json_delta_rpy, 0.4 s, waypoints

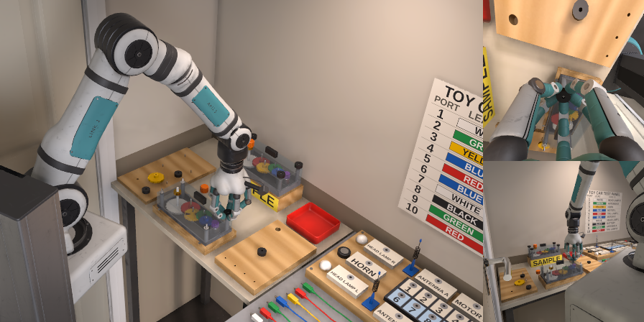R 473 -209 890, 0 0 -100, -54 84 0, 19, tips 0 -17 146, 16 -4 146, 11 14 146, -9 14 145, -17 -5 145. Base. Camera -640 -737 1928, 75 34 -58, 45 -89 7

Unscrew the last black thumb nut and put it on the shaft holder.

{"arm": {"position": {"x": -0.2, "y": -0.3, "z": 1.0}, "rotation": {"roll": 0.1, "pitch": -0.3, "yaw": 19.4}, "grip": 0.02, "thumb": {"thumb_x": 0.0, "thumb_y": 9.8, "thumb_z": -4.8}, "index": {"index_x": -15.9, "index_y": -3.6, "index_z": -8.0}, "middle": {"middle_x": -9.5, "middle_y": -7.9, "middle_z": -6.5}, "ring": {"ring_x": 7.3, "ring_y": -7.8, "ring_z": -5.9}, "little": {"little_x": 10.6, "little_y": 6.0, "little_z": -6.2}}}
